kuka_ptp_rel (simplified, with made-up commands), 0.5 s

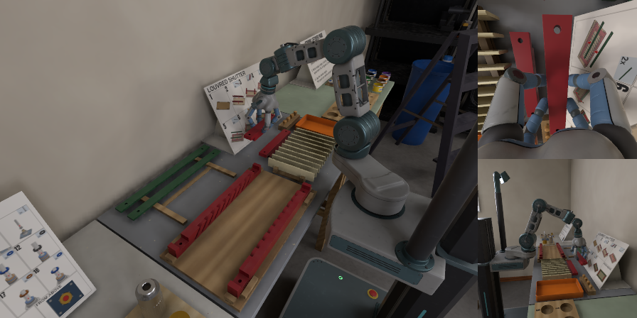R joints 38 -26 15 107 -2 52 35, 574 -179 98, 11 0 -99, 69 -72 8, 50, tips 0 -35 155, 34 0 155, 0 34 155, -34 0 156. Torso joints 585. Base. Camera 84 774 696, 43 -68 -59, -84 -54 1

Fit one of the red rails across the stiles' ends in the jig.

PTP_REL {A1 -5.29, A2 -7.01, A3 -10.33, A4 12.10, A5 -1.46, A6 -2.22, A7 -1.34}
GRIP(35.0)
